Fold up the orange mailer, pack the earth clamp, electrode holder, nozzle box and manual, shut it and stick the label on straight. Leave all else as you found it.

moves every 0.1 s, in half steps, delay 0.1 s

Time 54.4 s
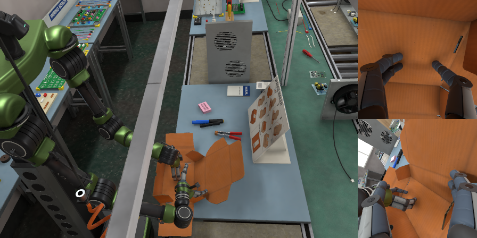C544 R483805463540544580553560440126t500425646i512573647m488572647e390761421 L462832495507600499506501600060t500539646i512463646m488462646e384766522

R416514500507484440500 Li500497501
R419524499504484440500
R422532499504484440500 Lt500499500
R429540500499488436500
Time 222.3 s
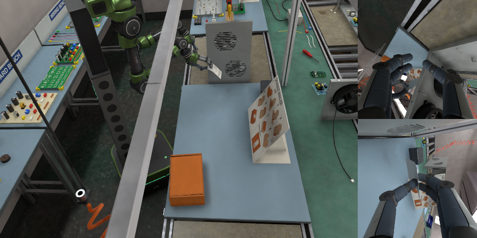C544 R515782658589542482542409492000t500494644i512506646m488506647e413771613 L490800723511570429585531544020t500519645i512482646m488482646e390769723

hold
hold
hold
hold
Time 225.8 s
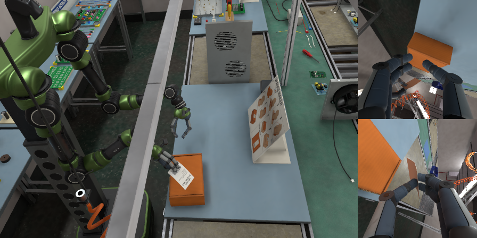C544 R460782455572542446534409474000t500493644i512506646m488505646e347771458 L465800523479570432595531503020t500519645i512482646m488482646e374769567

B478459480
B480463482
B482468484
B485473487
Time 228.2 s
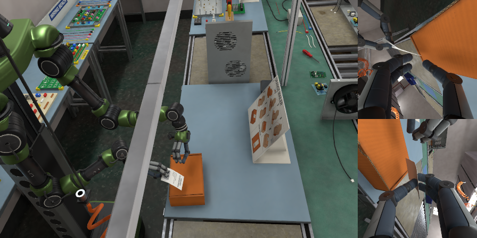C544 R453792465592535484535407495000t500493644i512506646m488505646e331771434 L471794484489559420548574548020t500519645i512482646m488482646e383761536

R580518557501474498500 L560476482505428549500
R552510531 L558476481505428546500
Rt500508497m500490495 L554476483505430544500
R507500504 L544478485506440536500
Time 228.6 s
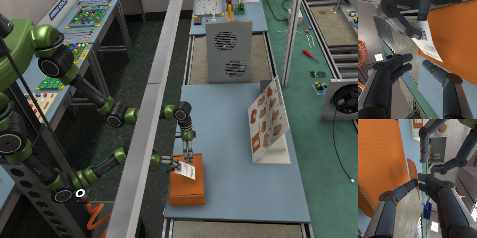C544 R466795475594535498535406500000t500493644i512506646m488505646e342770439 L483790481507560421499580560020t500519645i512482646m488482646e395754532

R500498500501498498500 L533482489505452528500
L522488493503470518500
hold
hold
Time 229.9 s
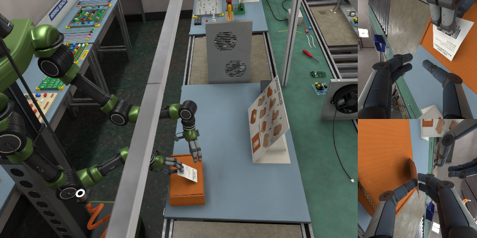C544 R467802476588548496548412502000t500493644i512506646m488505646e349769442 L488788479516563424475577559020t500519645i512482646m488482646e399750530

R487530500501500551500 L489544488
R490526499501500548500 L484568481
R493520499499500544500 L483580477500498500500
R496512499500500531500 L481582479
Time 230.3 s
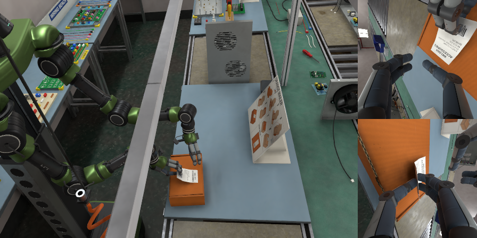C544 R465808476572569496570428502000t500493644i512506646m488505646e359766445 L486795477516563424475577559020t500519645i512482646m488482646e398752529

L483572480
L488550487
L491526492
hold
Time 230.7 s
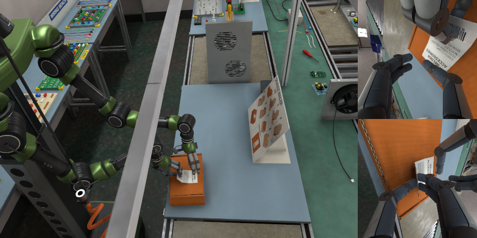C544 R465809476564577496577436502000t500493644i512506646m488505646e362764446 L485807474516563424474577559020t500519645i512482646m488482646e396753528

hold
hold
hold
hold
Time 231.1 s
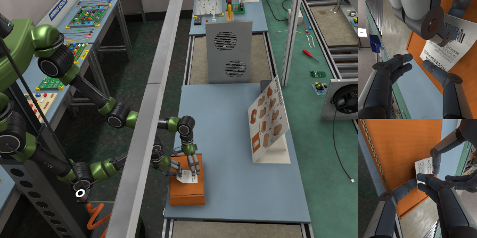C544 R465810476564577496577436502000t500493644i512506646m488505646e362764446 L484807474516563424474577559020t500519645i512482646m488482646e396753528

hold
hold
R496498499
hold
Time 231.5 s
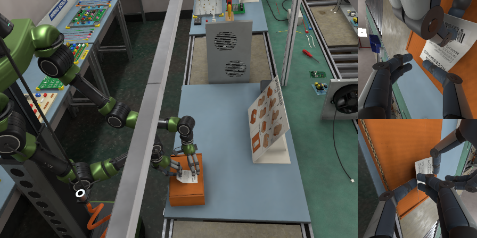C544 R465809476564577496577436502000t500493644i512506646m488505646e362764446 L484807474516563424474577559020t500519645i512482646m488482646e396753528

hold
L496506499
L496516499
L494524500
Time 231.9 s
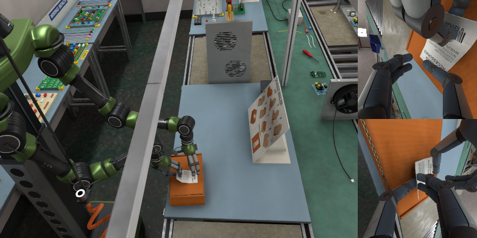C544 R465809476564577496577436502000t500493644i512506646m488505646e362765446 L484807474517563424474577559020t500519645i512482646m488482646e396753528

L494524500
L497516500
hold
hold
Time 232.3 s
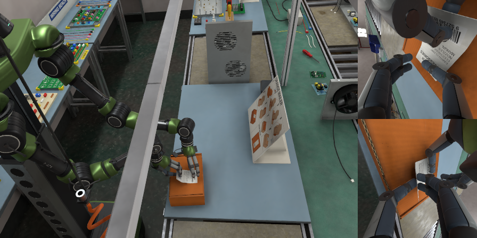C544 R465809476564577496577436502000t500493644i512506646m488505646e362765446 L484811474516563424475577559017t500516644i512482646m488482646e396753528

Lt500505502
R498498499
Lt500507502
Rt500504498i500495498m500495498
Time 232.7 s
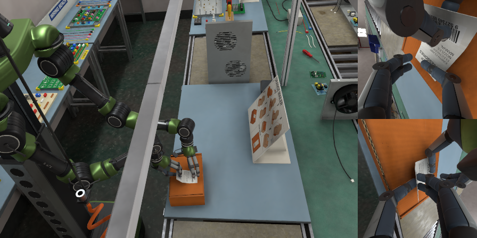C544 R465809476564577496577436502000t500493644i512506646m488505646e362764446 L484811474517563425475577559016t500515644i512482646m488482646e396753528

Rt500499500i500499500m500499500 Lt500508503
Rt500498500i500502500m500502500 Lt500509503
Rt500497500i500503500m500503500
Rt500496500i500504500m500504500 Lt500510503
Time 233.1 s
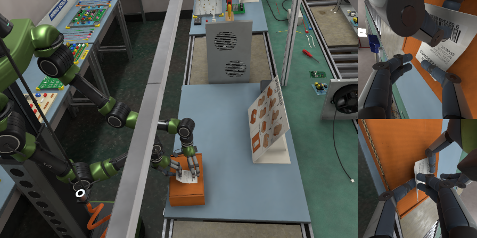C544 R464809476564577496577436502000t500491644i512507646m488506647e362764446 L484811474517563425475577559017t500516645i512482646m488482646e396753528

Rt500492500i500508500m500510500 Lt500510503
Rt500490501i500508501 Lt500511503
Rt500490501
Rt500492501 Lt500511503
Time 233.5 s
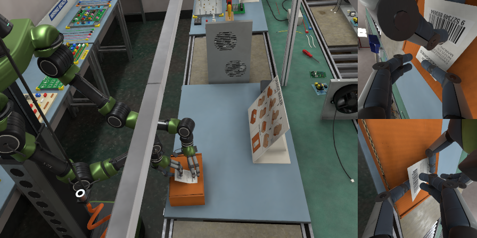C544 R465809476564577496577436502014t500483645i512514646m488515646e362764446 L484811474517563424475577559018t500517645i512482646m488482646e396753528

Ri500502500 Lt500512503
Rm500501500
Rt500498500 Lt500513503
Rt500499500
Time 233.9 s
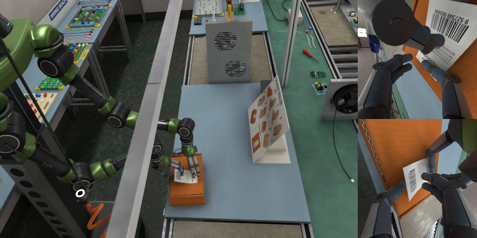C544 R465809476564576496577436502022t500478646i512517647m488517646e363764446 L484811474517563424475577559018t500517645i512482646m488482646e396753528

Lt500513503
Rt500501500 Lt500514503
hold
Rt500502500
L497508500500500500500t500514503
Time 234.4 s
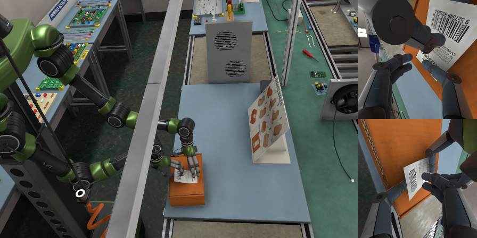C544 R465809476564577496577436502021t500479646i512517647m488517646e362764446 L484810474517563424475577559019t500518645i512482646m488482646e396753528

R497500500
Rt500501500 Lt500514503
R496500499t500501500
hold
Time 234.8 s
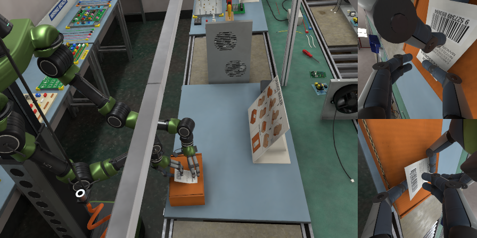C544 R464809476564577496577436502020t500480646i512517647m488517646e362765446 L484810474517563424475577559019t500518645i512482646m488482646e396753528

R496498499 Lt500515503
R496498499t500501500
hold
R497500500
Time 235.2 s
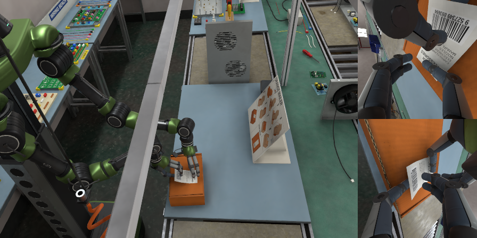C544 R464809475564577496577436502019t500481646i512517647m488517646e362765446 L484810474517563424475577559019t500519645i512482646m488482646e396753528

R496500502
Lt500515503
hold
R496500499
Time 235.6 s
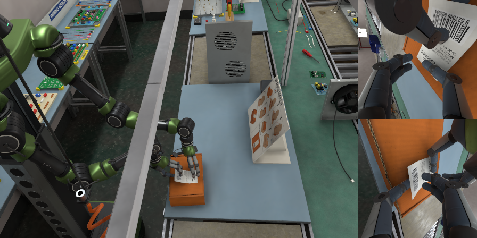C544 R463809476564577496577436502018t500482645i512517647m488517646e361765446 L484810474517563424475577559020t500519645i512482646m488482646e396753528

L496510502
R496500499
hold
R497500500
R496500502 Lt500516503
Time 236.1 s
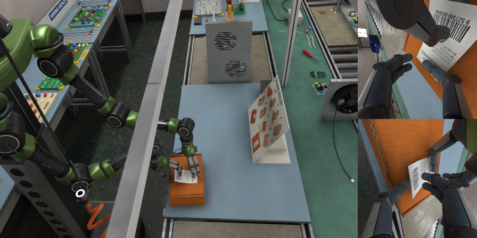C544 R463810476564577496577436502018t500482645i512517647m488517646e361765446 L484810474517563424475577559020t500519645i512482646m488482646e396753528

R494500500
hold
R490498499500500497500
R482494500501500493500
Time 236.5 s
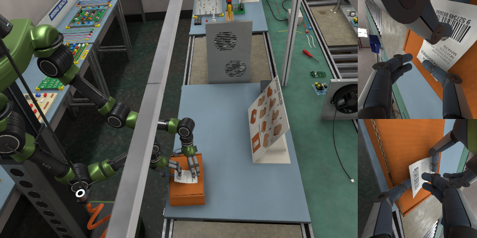C544 R462809476564576496576436502018t500482645i512517647m488517646e360765446 L484810474517563424475577559020t500519645i512482646m488482646e396753528

R474492499501500490500
R469490500500500487500
R463484500500500482500
R453476499499500476500
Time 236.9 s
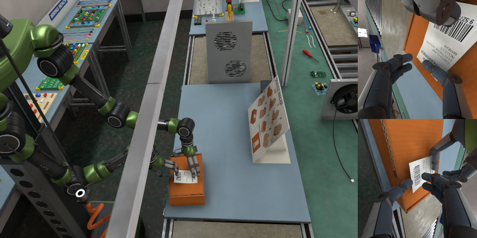C544 R457808476569572496572431502018t500482645i512517647m488517646e353768444 L484810474517563424475577559020t500519645i512482646m488482646e396753528

R448476490501500477500
R449478470
R446480443
R437480417503498497500
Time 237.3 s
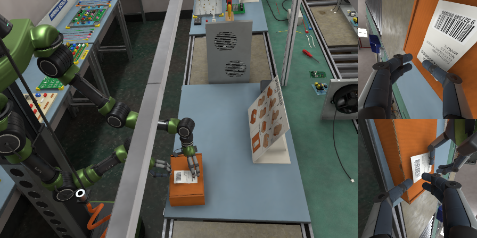C544 R450804473576565497565424501018t500482645i512517647m488517646e344770440 L484810474517563424475577559020t500519645i512482646m488482646e396753528

R425478397504498498500
R417478385 Lt500516504
R414476382503498500500
R414476382503500500500 L496510502
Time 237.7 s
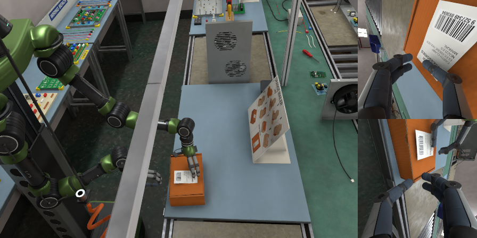C544 R439801457577564499564423501018t500482645i512517647m488517646e329771433 L484810474517563424475577559020t500519646i512482646m488482646e396753528

R424478398 Lt500516503
R437482417
R457486445
R476492469
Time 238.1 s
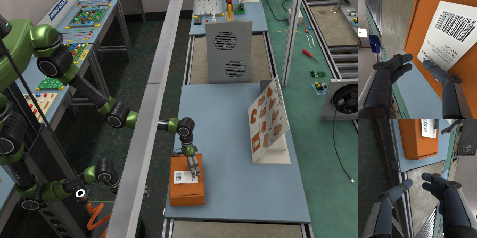C544 R426797439577564500564423500018t500482645i512517647m488517646e311769431 L484810474517563424475577559020t500520646i512482646m488482646e396752528

hold
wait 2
Lt500515502
R499500502
hold
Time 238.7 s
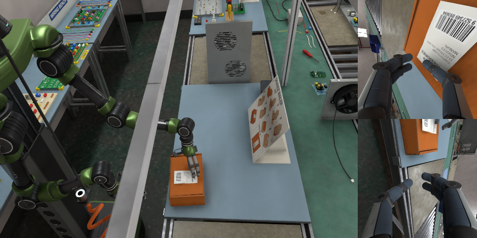C544 R425797438577564500564423500018t500482645i512517647m488517646e310769432 L484810474517563424475577559020t500519646i512482646m488482646e396752528

R500502503
hold
hold
hold
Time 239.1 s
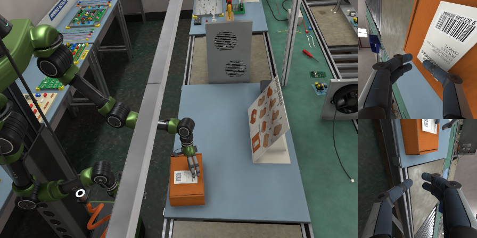C544 R425797438577564499564423500018t500482645i512517647m488517646e310769432 L484810474517563424475577559020t500519645i512482646m488482646e396752528

L496500502504500498500
L494490500511500496500
L494490500529504488500
L493494499547506479500t500512502
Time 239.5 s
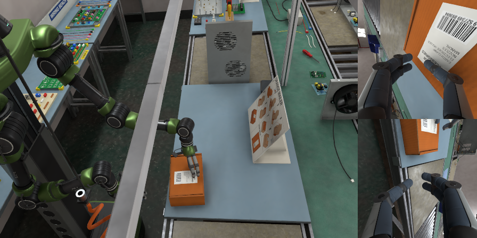C544 R425797438577564499564423500018t500482645i512517647m488517646e310769432 L484809474518567428477574563025t500525647i512482646m488482646e395753527

L491500498563508472500t500508501
L490502497575508467500t500506501
L491504495580510465500t500504501
L492504494577510466500t500503501
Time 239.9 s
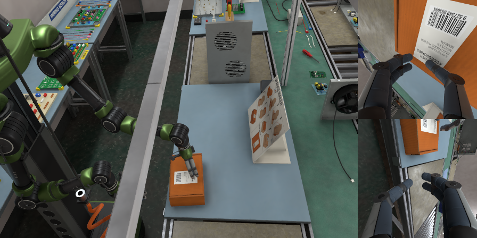C544 R425797438577564499564423500018t500482645i512517647m488517646e310769432 L483810474528585456491548587027t500526647i512482646m488482646e391754520

L494504495566508469500t500502501
L494506498552506476500t500500501
L494512498533504483500t500498500
L493518499t500497500
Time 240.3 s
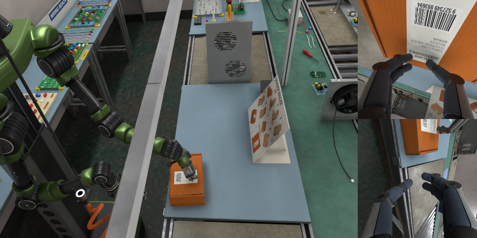C544 R425797438577564499564423500018t500482645i512517647m488517646e310769432 L483811474539590483500519598026t500526647i512482646m488482646e388753513

L476518501t500496499
L456516502t500496499
L439516501t500496499
L428514502t500498500
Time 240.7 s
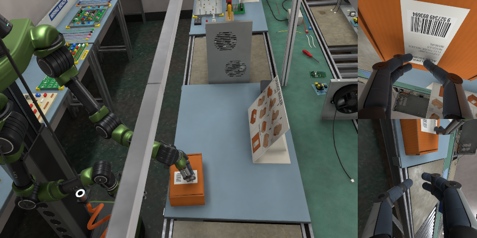C544 R425797438577564499564423500018t500482645i512517647m488517646e310769432 L478812474541590486501516599020t500520645i512482646m488482646e384756514

L423512500
L423512500
L431512504
L443510509
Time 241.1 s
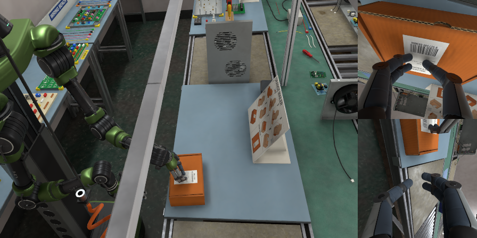C544 R425797438577564499564423500018t500482645i512517647m488517646e310769432 L467812474542590486501515599020t500519645i512482646m488482646e375761517

L465510520
L487510528
L514506527t500503501
L536504520t500506502
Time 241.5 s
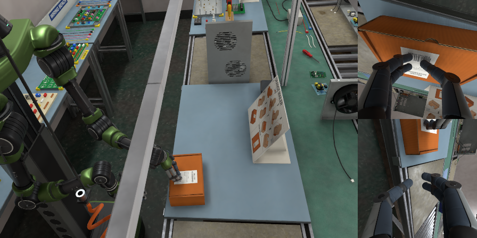C544 R425797438577564499564423500018t500482645i512517647m488517646e310769432 L464813476541590485501516599015t500514644i512482646m488482646e372763520

L555504510t500507502
L566504503t500508502
L571504503t500508502
L571504503t500509503
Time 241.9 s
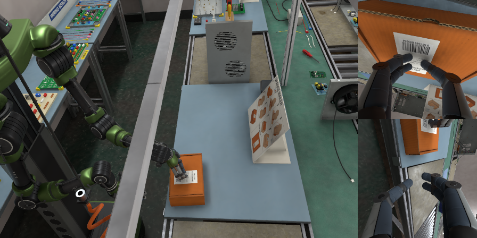C544 R425797438577564499564423500018t500482645i512517647m488517646e310769432 L473813478541590485501516599017t500516644i512482646m488482646e379759517

L567504502
L558504502t500508503
L540496502t500508503
L524488502
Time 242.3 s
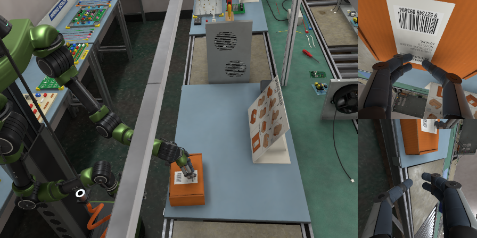C544 R425797438577564499564423500018t500482645i512517647m488517646e310769432 L483812478540590486501516599020t500519645i512482646m488482646e387754514

L510478503t500507502
L501472508
L491468526t500498499
L478470550t500495498
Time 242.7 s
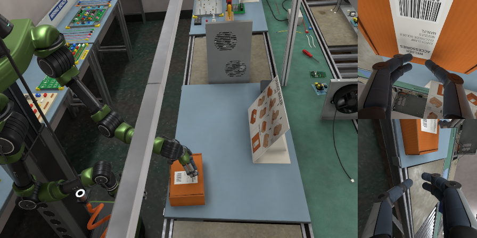C544 R425797438576564499564424500018t500482645i512517647m488517646e310769432 L485809479540590485501516599026t500525647i512482646m488482646e388754514

L467470582
L459466604t500496499
L454464621
L452462624t500499500
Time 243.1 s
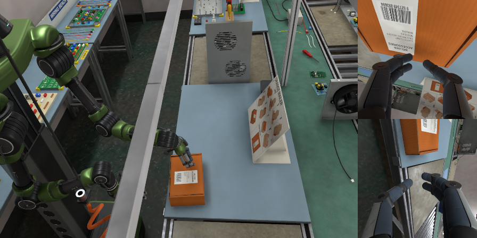C544 R425797438577564500564423500018t500482645i512517647m488517646e310769432 L480804491541590485501516599021t500520645i512482646m488482646e382759521

L456466610
L464472588
L476482556
hold
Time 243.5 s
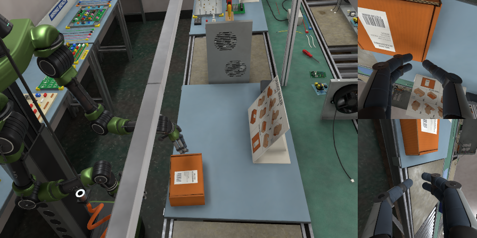C544 R425797438577564499564423500018t500482645i512517647m488517646e310769432 L473799510541590484501517599020t500519645i512482646m488482646e372766531

hold
hold
hold
hold
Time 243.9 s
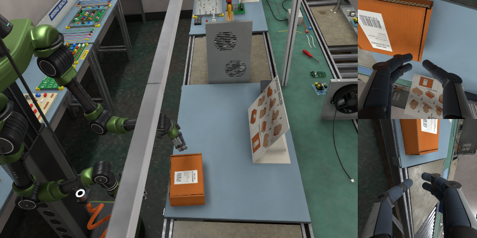C544 R425797438577564499564423500018t500482645i512517647m488517646e310769432 L472798511540590485501516599020t500519645i512482646m488482646e371766532

hold
hold
hold
hold
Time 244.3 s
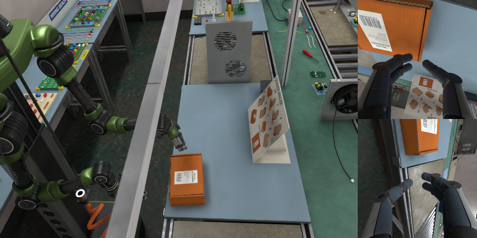C544 R425797438577564499564423500018t500482645i512517647m488517646e310769432 L472798511540590485501516599020t500519645i512482646m488482646e371766532

hold
hold
hold
hold
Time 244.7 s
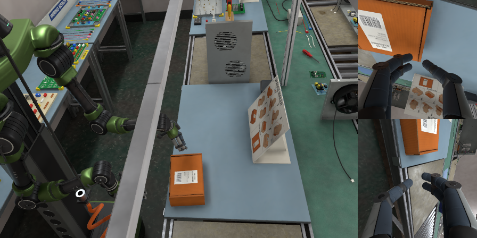C544 R425797438577564499564423500018t500482645i512517647m488517646e310769432 L472798511540590485501516599020t500519645i512482646m488482646e371766532

done
